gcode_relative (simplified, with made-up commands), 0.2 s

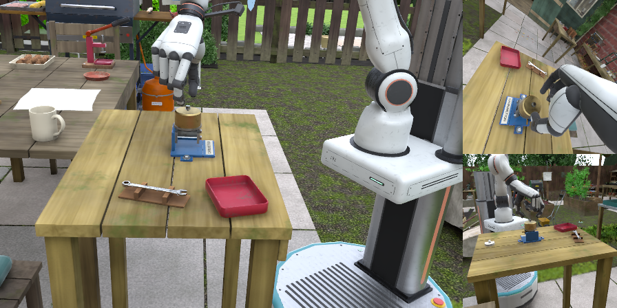R 605 -177 139, -1 1 -100, 76 66 0, 37, tips 21 26 166, 21 107 167, 9 62 105, -14 57 94, -30 56 84. Base. Camera 1139 784 477, -53 -75 -40, -83 55 6

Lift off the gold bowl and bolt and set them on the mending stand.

G91 G1 X0.0 Y-0.6 Z1.5 A0.1 B-0.2 C-3.0 S37.7
